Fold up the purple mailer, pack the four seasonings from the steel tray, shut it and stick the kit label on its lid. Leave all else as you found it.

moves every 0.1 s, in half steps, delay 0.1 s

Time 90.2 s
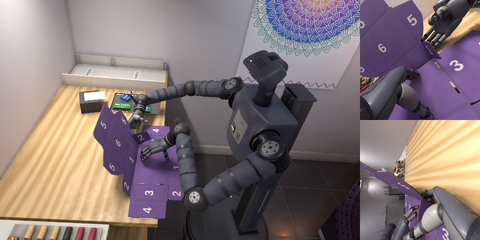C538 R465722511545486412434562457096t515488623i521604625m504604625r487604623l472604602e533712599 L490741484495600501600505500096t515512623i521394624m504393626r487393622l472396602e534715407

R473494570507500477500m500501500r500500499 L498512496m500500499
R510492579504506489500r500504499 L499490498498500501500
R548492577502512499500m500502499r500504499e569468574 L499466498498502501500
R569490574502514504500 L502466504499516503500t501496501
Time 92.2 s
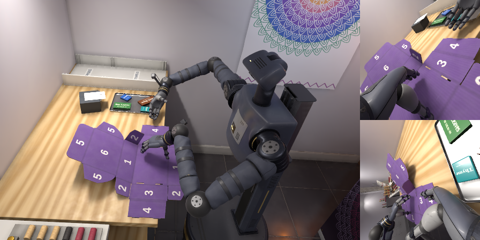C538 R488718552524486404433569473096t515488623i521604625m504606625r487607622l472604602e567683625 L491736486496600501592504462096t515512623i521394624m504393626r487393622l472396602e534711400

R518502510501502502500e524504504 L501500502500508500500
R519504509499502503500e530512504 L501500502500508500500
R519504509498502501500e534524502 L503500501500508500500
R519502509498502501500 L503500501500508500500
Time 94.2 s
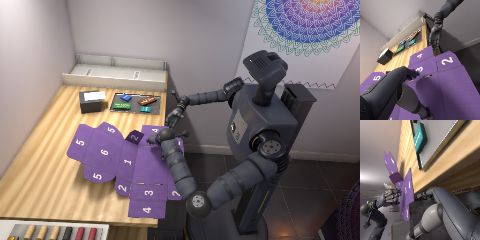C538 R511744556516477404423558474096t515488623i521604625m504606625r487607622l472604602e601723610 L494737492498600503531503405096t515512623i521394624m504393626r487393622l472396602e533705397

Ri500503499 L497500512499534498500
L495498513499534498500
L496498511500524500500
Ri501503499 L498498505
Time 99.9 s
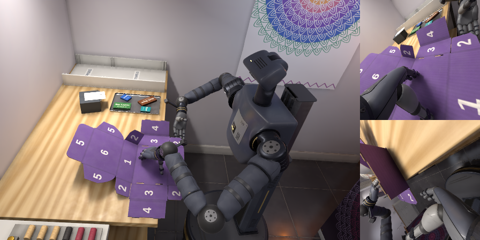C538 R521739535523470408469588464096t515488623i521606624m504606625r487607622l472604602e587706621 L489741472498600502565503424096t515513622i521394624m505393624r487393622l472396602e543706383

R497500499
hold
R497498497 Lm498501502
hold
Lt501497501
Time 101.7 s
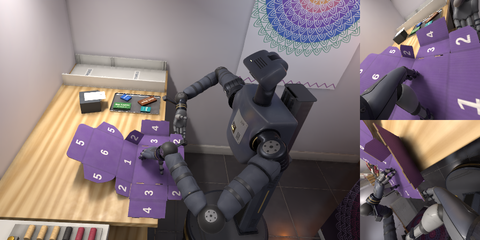C538 R520726524524474406474591468096t515488623i521608623m504606625r487607622l472604602e578697624 L489741472497600502565503424096t515513623i521394624m504393625r487393622l472396602e543706383

R490466458510494489500i500496501e460506494 Lt502495501
R492474453511494491500i500496501e463544482
R491484442511496491500i500496501e456566472 Lt502494501
R493496437509496491500
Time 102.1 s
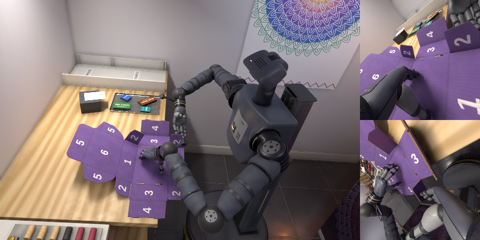C538 R519718515527480406483595475096t515488623i521606624m504606625r487607622l472604602e569697623 L489741472497600502565503424096t515513622i521394624m504393625r487393622l472396602e543706383

R492508440509498491500 Lt502495501
R490520445509498491500 Lt501496501
R492530453507498492500 Lm497503501
R494528468506500493500
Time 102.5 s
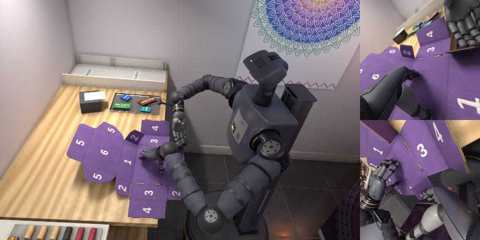C538 R518720501528486405490598482096t515488623i521603625m504606625r487607622l472604602e556713613 L489741472498600502564503424096t515512623i521394624m504393625r487393622l472396602e543706383

R495516485i500502500m500501500
R497496508498500501500i500503500
R500472533494502507500m499502500 Lm498503501
R502468558491502509500
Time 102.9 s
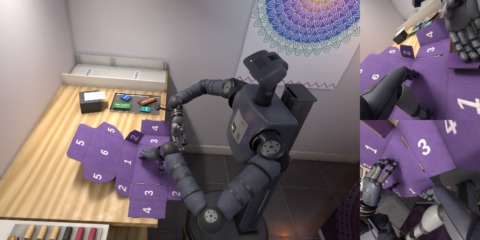C538 R518722498528486405492598483096t515488623i521606624m504605625r487607622l472604602e555714612 L489741472498600502564503424096t515512623i521394624m504393625r487393622l472396602e543706383

R502480576489502509500
R501494579488504508500m500499500
R505518555487510501500
R510538531487518495500 Lm498503501
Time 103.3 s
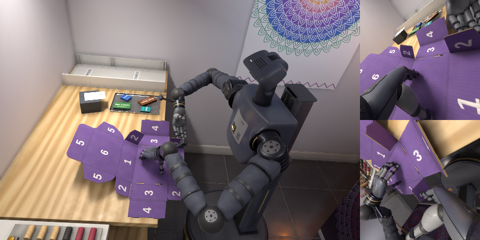C538 R519717513527481406485596477096t515488623i521604625m503607625r487607622l472604602e567698622 L489741472498600502564503424096t515512623i521394624m504393625r487393622l472396602e543706383

R514550520485522491500e548494509 Lt502496501
R515558518485526491500e564532499 Lm498504501
R514564511484528490500
R514566498484528490500
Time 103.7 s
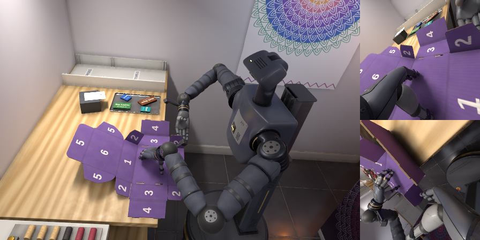C538 R522728519508469405484593468096t515488623i521604625m503606625r487607622l472604602e581698624 L489741472498600502564503424096t516512623i521394624m504393625r487393622l472396602e543706383

R513552470487522491500
R507528433493512494500
R500500432497506499500
R498476466 Lm500504501
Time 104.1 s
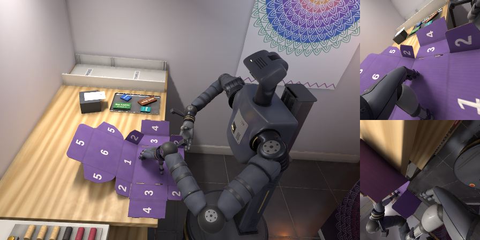C538 R524737510493460408484591462096t515488623i521604625m503606625r487607622l472604602e584711619 L489741472498600502565503424096t515512623i521394624m503393625r487393622l472396602e543706383

R498464492
R496460500500502500500 Lt500496500
R494466501 Lm499504502
hold
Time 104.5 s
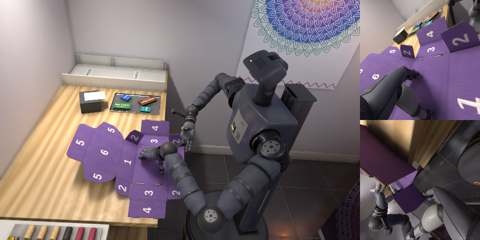C538 R523729508491461408483591462096t515488623i521609623m503606625r487607622l472604602e581705622 L489741472498600502565503424096t516512622i521394624m503393625r487393622l472396602e543706383

R497494499498500501500i500495502 Lt500496501m500504502
hold
Ri500493503
Ri501492503 Lm500504501
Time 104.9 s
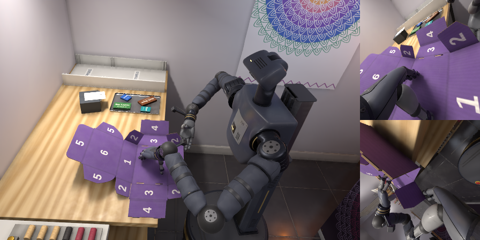C538 R523728508491460409483591462096t515488623i521610622m503606625r487607622l472604602e581705622 L489741472497600502565503424096t516512622i521394624m504394626r487393622l472396602e543706383

Ri501491503 Lt499495501
R497496497i501490504
R490484498498502501500i501489504
R482472499496504502500i501488504
R475470498496504502500i501488504
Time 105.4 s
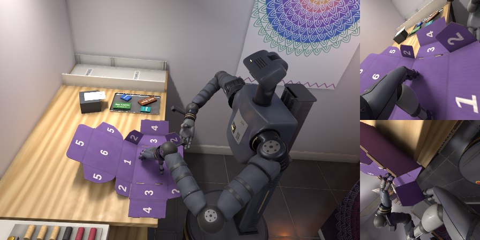C538 R521725509490460409482591462096t515488623i521609623m503606625r487607622l472604602e580704622 L489741472498600502565503424096t516512622i521394624m503393625r487393622l472396602e543706383

R470472496496504502500i501488504 Lm501505501
R465476496496504502500
R462484498495504502500i502489504 Lt498496501
R462492498 Lm502506501
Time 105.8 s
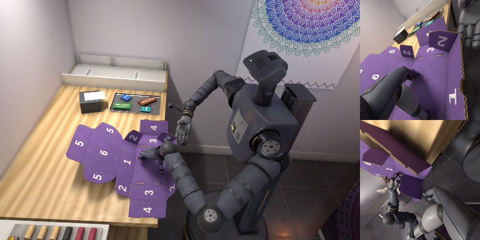C538 R516721508488458410481590461096t515488623i520605625m503606625r487607622l472604602e577703622 L489741472498600502565503424096t516511622i521394624m503392625r487393622l472396602e543706383

R464496499
R473500499499502503500i503497501
Ri503499500 Lm502506501
R510502502i504502500
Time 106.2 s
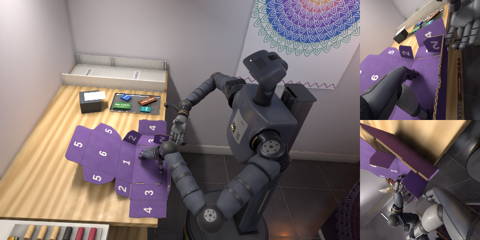C538 R510720508488457411480589460096t515488623i520598627m503606625r487607622l472604602e574706621 L489741472498600502566503425096t515510623i521394624m503393625r487393622l472396602e543706383

R535504508502500499500i504504499 Lm502506501
R548516522502498499500i503505499
R545528536503496501500i502505498
R525546555i502505498
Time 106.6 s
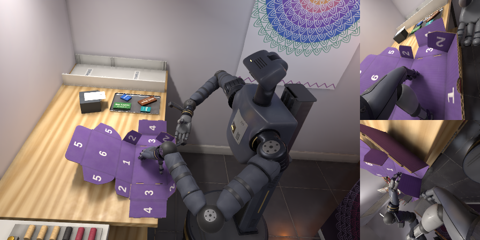C538 R518722512489458410481590460096t515488623i523602626m503606625r487607622l472604602e580703622 L489741472498600502566502425096t515510623i521394624m504394625r487393622l472396602e543706383

R500558568501498502500i501504499e558518491 Lm502505502
R475560566502500504500i498502499
R454554554500500504500 Lt499498500
R434538533498498505500i498500500
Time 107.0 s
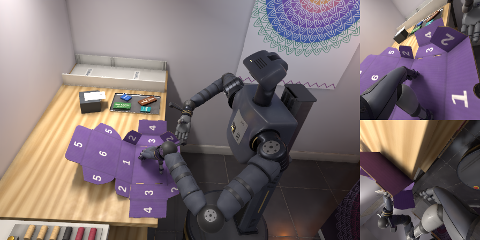C538 R517733525491459409480590461096t515488623i522605624m503606625r487607622l472604602e591706621 L489741472498600502566503425096t515510623i521394624m504394625r487393622l472396602e543706383

R423520515497498508500
R445496505
R478472501501498502500
R495454498503494501500 Lm501504501
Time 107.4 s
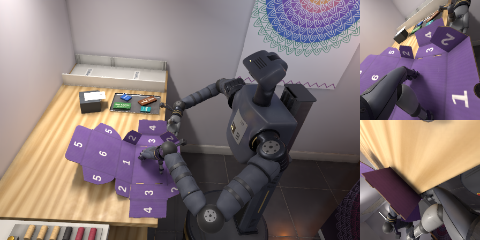C538 R505735529494457410476588459096t515488623i521606624m504606625r487607622l472604602e584714618 L488741472498600502566503425096t515510622i521394624m505394626r487393622l472396602e543706383

R497446493503490503500
R494442483502486505500
R495444469502484505500i500496502
R494452459504486505500i500495502m501500500
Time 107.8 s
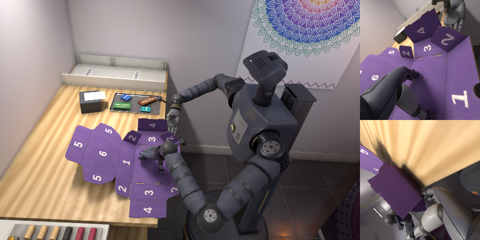C538 R505724526503459409477589459096t515488623i521610623m503607625r487607622l472604602e579708620 L489741472498600502566503425096t515510622i521394624m504394625r487393622l472396602e543706383

R495462452507486506500i500494502 Lm501504501
R497474444507486506500i500495502
R495484445505488506500m502499500 Lt500498501
R496498486499498503500i501496501 Lm501503501
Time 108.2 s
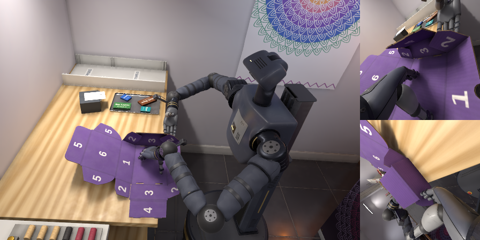C538 R505717516514464408478590462096t515488623i521606624m503607625r487607622l472604602e568707619 L489741472498600502566503425096t515510622i521394624m504394625r487393622l472396602e543706383

R499510536495510498500i501497501
R500528562493516494500
R501542564493514494500i500501500m502501500
R499534542494510496500 Lt500498500
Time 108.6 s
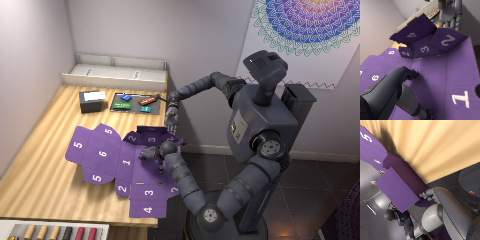C538 R505721524507460408478589460096t515488623i522603625m505605625r487607622l472604602e575706621 L489741472498600502565503424096t515510623i521394624m504394625r487393622l472396602e543706383

R499516516i500502499m500501500
Ri500502499m499501500 Lm501502501
hold
Ri500504499m499500500
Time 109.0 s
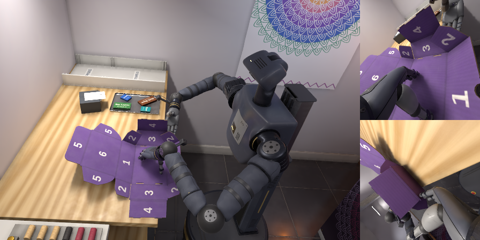C538 R505723526505459409477588459096t515488623i521602625m505606625r487607622l472604602e577706621 L489741472498600502565503424096t515510623i521394624m504394625r487393622l472396602e543706383

Ri500505498
Ri500504499
R498502501
hold
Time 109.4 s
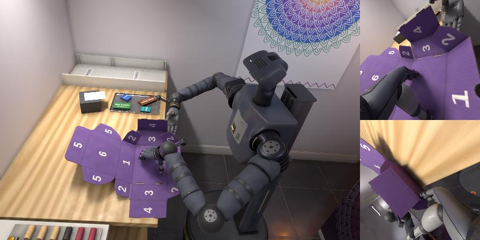C538 R505723526505459409477588459096t515488623i521605625m504606625r487607622l472604602e577706621 L489741472498600502565503424096t515510623i521394624m504394625r487393622l472396602e543706383

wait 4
L502518499
hold
hold
hold
Lt500498501
Lm501502501
hold
hold
Lm501501500
hold
Lt501498500
hold
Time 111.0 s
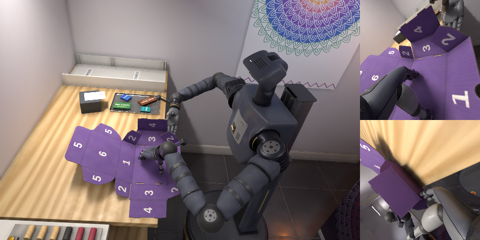C538 R505723527505459409477588459096t515488623i521606624m504606625r487607622l472604602e577706621 L489741472498600502565502424096t515510623i521394624m504394625r487393622l472396602e543706383

Lm501501501
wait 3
R494500505502500499500 Lt500496502i500501500m501503501r500501500
R472492535509500500500 Lt500483503i500509502m500510501r500509500l500507504
R445486563516498501500e478480506 Lt499482502i500513501m500513500r500512500l500509505
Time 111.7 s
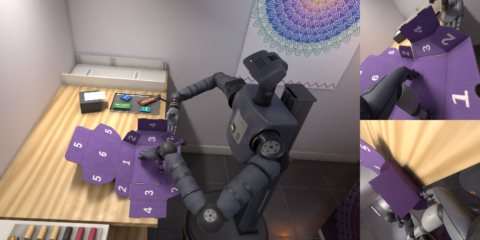C538 R502722530505462408477590462096t515488623i521606624m504606625r487607622l472604602e576704622 L489741472498600501565502424096t515509623i521398625m504394625r488396622l472397603e543706383

R422486556518498501500e460512490 Lt500484501i500514500r500512500l501509504
R408492534518500501500e440538475 Lt500485501i500510500m500513501r500512500l501510504
R397494516516500501500e424552460 Lt500485501i500512500m500513501r500512500l500508502
R393496507515498500500e412546452 L500516500t500485500i500512500m500513500r500512500l500513501
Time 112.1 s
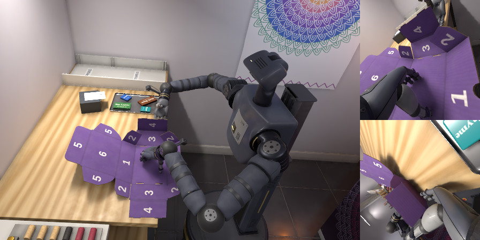C538 R484720539506474404477594473096t515488623i521606624m504606625r487607622l472604602e564710617 L489741472499600501565502424078t515502624i521413626m504405625r488413622l473411609e543705383

R393496496515498500500 L503500503503496501500t500485500i500511500m500512500r500512500l500512500
R395496487516500501500 L510478507503492503500t501485501i500512500m500512500r500511500l500511500
R399498476516500501500 L516458517505486506500t501487500i500505500m500512500r500505500l500505500
R405500466516500501500 L527452525506480508500t501489500i500505500m500511500r500504500l500503500
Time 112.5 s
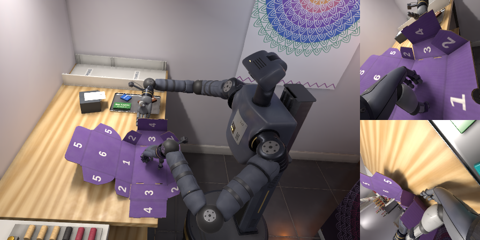C538 R464721537508484402477596483096t515488623i521606624m504606625r487607622l472604602e548714608 L490738473497600502569504427049t515487624i521426626m504420625r488426622l473424609e543705383

R409502456514498502500 L535464533505476511500t501489499i500507499m500502500r500502500
R414504447512498501500 L537476533506474513500t500501500i500502500m500502500l500501500
R426508439507498501500 L537484533508472512500t500499500i500501500
R442508432503498501500 L538484535508470512500t501487498i500506499m500506499
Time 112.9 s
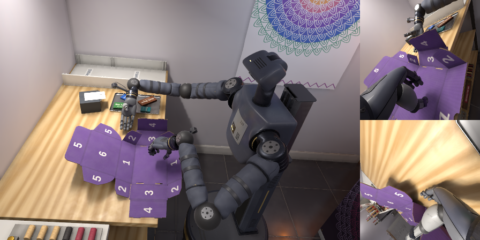C538 R443723525511494401477597492096t515488623i521606624m504606625r487607622l472604602e523712588 L498730481487599506582514444036t515480624i521430625m504427625r488428622l473426609e540708388

R471506423496498500500 L539484537508470512500t500498500i500501500m500501500e479518545
R496506418489496501500 L539482537508470512500i500497500
R516506429483494501500 L539482537508470512500
R526506442480494500500 L539484537508472512500
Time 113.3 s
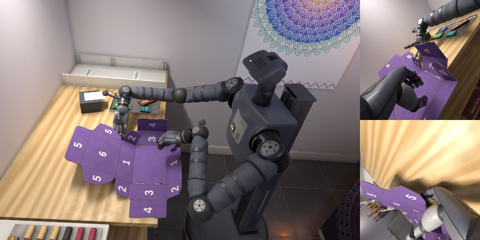C538 R440723510514489402477596486096t515488623i521606624m504606625r487607622l472604602e518712578 L505726488477597508590524463031t515476624i521430625m504429625r488428622l473426609e537711396

R521504468 L539484537508472512500
R508500490496500500500 L540486534508472512500
L530492526505478511500
L518498516502488505500
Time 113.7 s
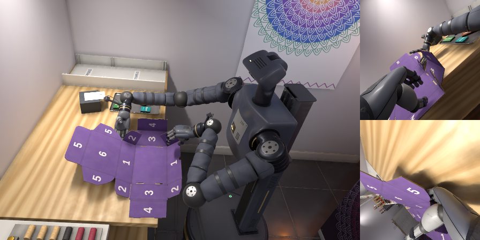C538 R443724504516481403478595478096t515488623i521606624m504606625r487607622l472604602e520717576 L513723496467594508593534484033t515477624i521429625m504429625r488428622l473426609e532715413

L515500513503494503500e487488526
L521496526506498504500e454414523
L521498526504498505500e432334525
L510514502499490503500e446312527
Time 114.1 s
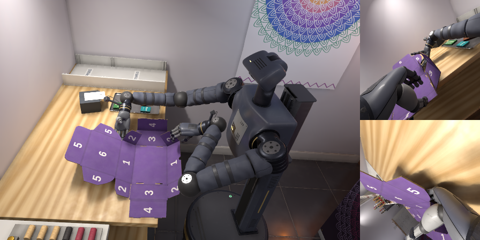C538 R443724504516481403478595478096t515488623i521606624m504606625r487607622l472604602e520718576 L517722500463592510592538489033t515477624i521429625m504429625r488428622l473426609e527709420

L508542490501488502500e476388529
L509558491503492501500e495478522
L491550495503498501500
L474532496
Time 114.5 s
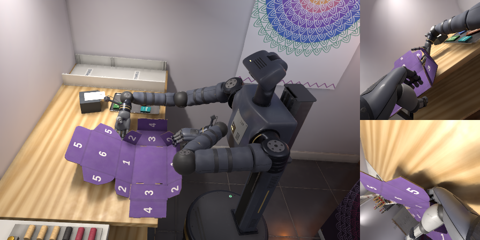C538 R443724504516481403478595478096t515488623i521606624m504606625r487607622l472604602e520718576 L518732499460591508591540495034t515477624i521429625m504429625r488428622l473426609e520685426

L479516498
hold
hold
hold
hold
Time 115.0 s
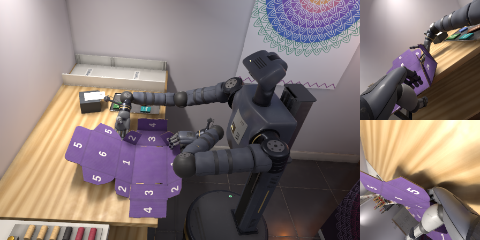C538 R443724504515481403478595478096t515488623i521606624m504606625r487607622l472604602e520717576 L515735499460591509591541495034t515477624i521429625m504429625r488428622l473426609e520686424

hold
R502500499
L501498502
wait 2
Lr500501500l500501500
Lt500496500i500504500m500505500r500505500l500505500
Lr500505500
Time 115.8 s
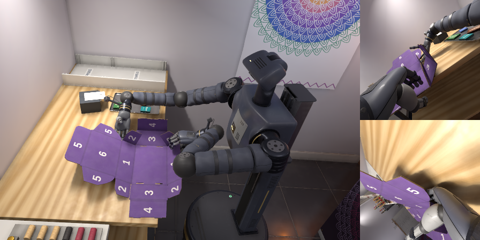C538 R443724504515481403478595478096t515488623i521606624m504606625r487607622l472604602e520718576 L515734499460591509591541495033t515477624i521429625m504429625r488429622l472427609e520686424

Lt500496500i500504500m500505500r500505500l500505500
Lt500497500i500504500m500505500r500505500l500505500
Lt500497500i500504500m500505500r500505500l500505500
Lt500497500i500504500m500505500r500505500l500505500
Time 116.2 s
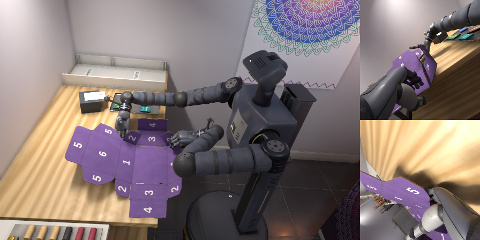C538 R443724504515481403478595478096t515488623i521606624m504606625r487607622l472604602e520718576 L515734499460591509591541495023t515473624i521434625m504435625r488435622l472433609e520686424

Lt500497500i500504500m500505500r500505500l500505500
Lt500497500i500504500m500505500r500505500l500505500
Lt500496500i500504500m500505500r500505500l500505500
Lt500496500i500504500m500505500r500505500l500505500
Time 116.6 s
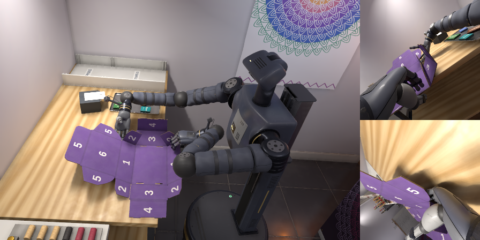C538 R443724504515481403478595478096t515488623i521606624m504606625r487607622l472604602e520717576 L515734499460591509591541495014t515469624i521439625m504441625r488442622l472439609e520686424

Lt499496500i500504500m500505500r500505500l500505500
Lt499496500i500504500m500505500r500504500l500505500
Lt500501500i500505500m500500499
Li500505500m500500499
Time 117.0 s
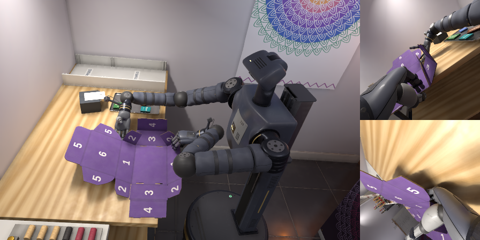C538 R443724504515481403478595478096t515488623i521606624m504606625r487607622l472604602e520717576 L515734499460591509591541495006t515466625i521444625m504446626r488448622l472446609e520686424

Lt500496499i500500499m500503499r500504500l501503500
Lt501481494i500506497m500506498
Lt503469487i499512494m501509496r501504498
Lt505464482i499517492m501512494r501507497
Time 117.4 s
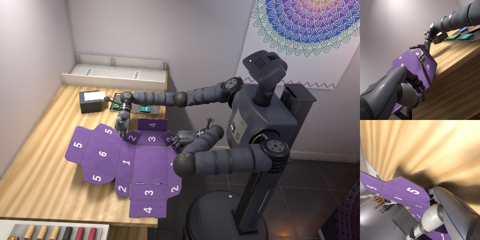C538 R443724504516481403478595478096t515488623i521606624m504606625r487607622l472604602e520717576 L515734499460591509591541495003t515465624i521447625m504447626r487450623l473449609e520686424

R504498500499496503500 L500500500502500499500t504468484r501508496
R512494501498492505500 L497498499m500513493
R515494504493490508500 L496496500500500496500r502508496
R516496506487490510500 L493496499499498494500
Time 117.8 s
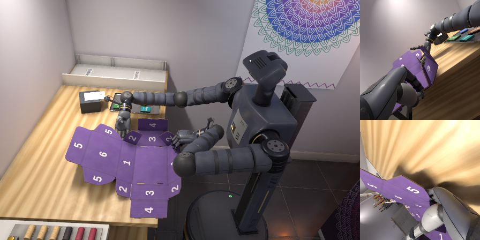C538 R445723504520480404476594476096t515488623i521606624m504606625r487607622l472604602e520718576 L514733500459591509591542495000t515461623i517448624m502448625r486450622l473450609e520685424

R519498507481490511500 L493496499501496493500
R518498511476488511500 L491496500500494491500
R518500511474484514500 L490494498500494491500
R518498510473482517500r500499500 L490494498500494491500
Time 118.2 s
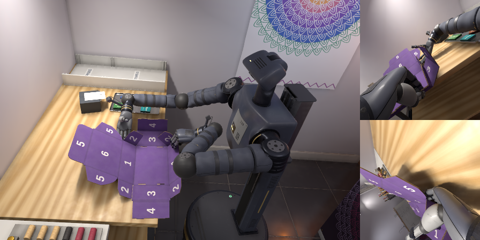C538 R449722506528470409472588462096t515488623i521606624m504606625r488608621l472604602e522721575 L513732500463592508593538496000t515462623i517449624m501449625r487451622l473450609e520685423

R518500510474484516500 L488494499500494491500
R518500510475484518500r500498500 L488492499500492491500t503469485r501506497
R518500510476484520500 L488492499500492491500
R518500510477486522500r499498501 L488494499500494491500
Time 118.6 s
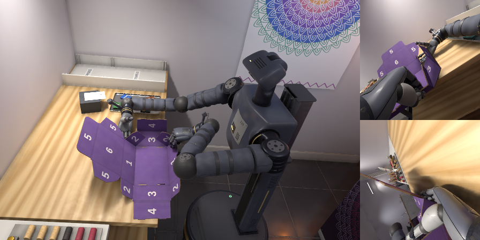C538 R453722509546457422466572440096t515488623i521606624m504607625r488608621l472604602e520722569 L511730499469595507595531501000t515462623i517449624m501449624r487451622l473450609e520685421

R517502508481488526500r499498501 L488496499501494493500
R520502504487490530500r498497501 L491496500500496496500
R521502503491492533500 L491496500500496496500
R521504503491494533500m499498500 L491496500e499494498
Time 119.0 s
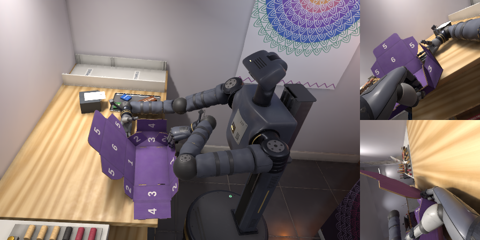C538 R458722511561459432458556429096t515488623i521606624m504607625r488608621l472604602e519722566 L509730499474596506597526503000t514461623i517449624m501449625r486451622l473450609e520685420

R516504501493496523500r499497501 L493498499499496498500e498490501
R509502500498496510500 Lt502470485e499496503
hold
hold
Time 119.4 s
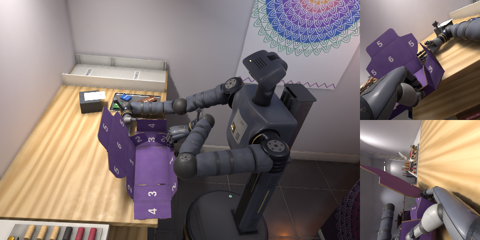C538 R460723512568465435452546425096t515488623i521606624m504607625r487607621l472604602e519722566 L508729499476597506597524505000t514461623i517449624m501449625r486450622l473450609e520684420

R504502498500500500500m499497501r499497501 L498500501t502471486
R509504500501498511500 L495498504500496509500t500486495i502507497m502505498r501504498
R515506500501494522500 L490496507500492520500t500501500i500499500m500499500r500499500
R518506501500494529500 L484494503500494524500t500502500i499498500m500498500r500498500l500498500
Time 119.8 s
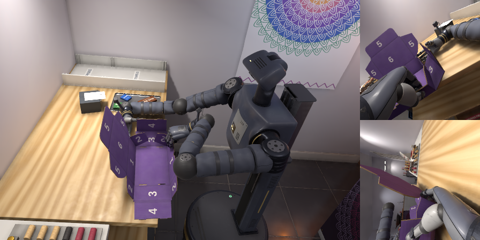C538 R462723512571470436450542425096t515488623i521606624m504607625r487606622l472604602e519723566 L507729500471596506596528506000t514462623i518449624m502449625r486450622l473450609e520684423

R520506500499494531500 L483492501500498524500t500502500i499497500m499497500r500497500
R520508500502494532500e507502516 L481492498501500526500t501501499i499496500m499496500r500496500l500495500
R519508498502496534500 L481492498503502525500t501504499i500490501m499488500r500490500l500488500
R519508498502496532500m499497501r500499501 L482492499503502525500t502513499i501481501m500482500r500480500l499480500e498486505
